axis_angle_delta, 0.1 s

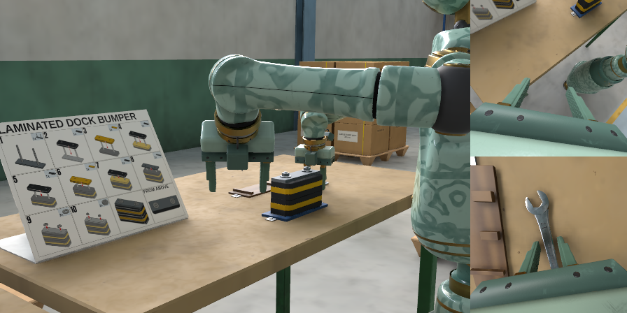R 478 -305 14, -1 -14 -99, -100 2 0, 34. L 374 495 193, 23 -52 -82, -91 -41 -1, 72. Base. Camera -14 1343 403, 41 -89 -17, -91 -42 0

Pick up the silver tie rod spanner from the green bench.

right position: -0.1 0.0 0.0; gripper: 0.0
left position: 0.0 0.0 0.0
base: 0.0 0.0 0.0
